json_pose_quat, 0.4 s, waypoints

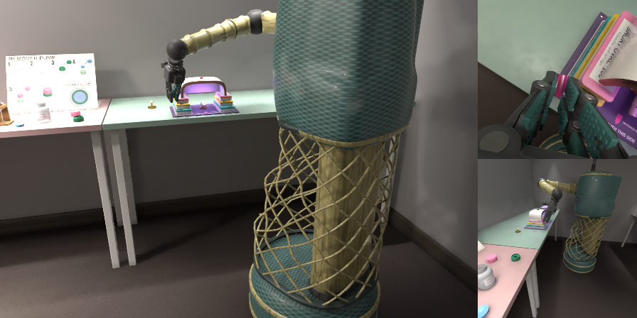R 657 260 901, 41 -7 -91, -14 -99 1, 14. Base. Camera -824 1096 1233, 72 -59 -36, -64 -77 -1
{"arm": {"position": [0.657, 0.260, 0.901], "rotation": [0.021, 0.975, -0.069, 0.209], "gripper": 0.014}, "base": [0.000, 0.000, 0.000]}

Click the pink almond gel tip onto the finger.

{"arm": {"position": [0.595, 0.135, 0.878], "rotation": [0.052, 0.954, -0.211, 0.208], "gripper": 0.013}}
